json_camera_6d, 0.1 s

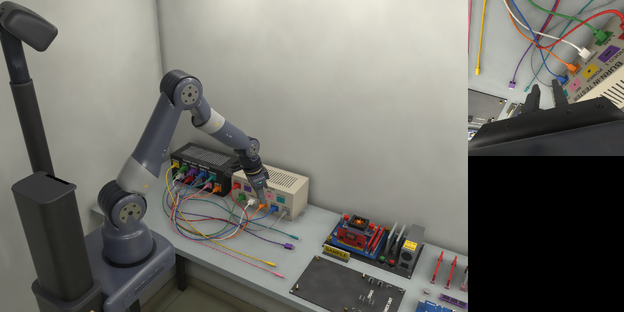R 98 150 1591, 25 81 53, -27 -46 84, 27. Base. Camera 1825, -1 -88 -48
{"arm": {"position": [0.098, 0.150, 1.591], "rotation": [-0.928, 0.358, -0.104, -0.273, -0.462, 0.844], "gripper": 0.027}, "base": [0.000, 0.000, 0.000]}

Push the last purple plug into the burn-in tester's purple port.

{"arm": {"position": [0.123, 0.166, 1.563], "rotation": [-0.957, 0.289, 0.029, -0.116, -0.470, 0.875], "gripper": 0.027}, "base": [0.000, 0.000, 0.000]}
